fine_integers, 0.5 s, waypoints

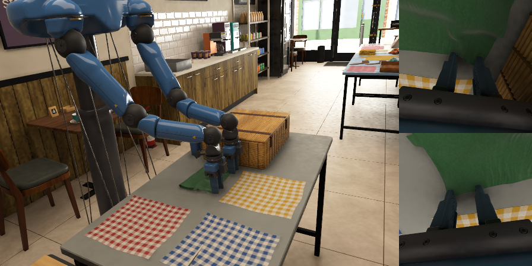R 603 -74 814, 5 0 -100, 0 100 0, 32. L 598 100 814, 6 0 -100, 0 100 0, 28. Base. Camera 1115 -1029 1451, -49 80 -34, 87 49 -7
60309,-7437,81381,44,30939,-14,3203,59843,9991,81405,31,30863,49,2816,0,0,0

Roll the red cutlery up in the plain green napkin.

60261,-6377,81046,48,30941,-9,1215,59902,8958,81267,30,30871,82,1984,2,-19,0
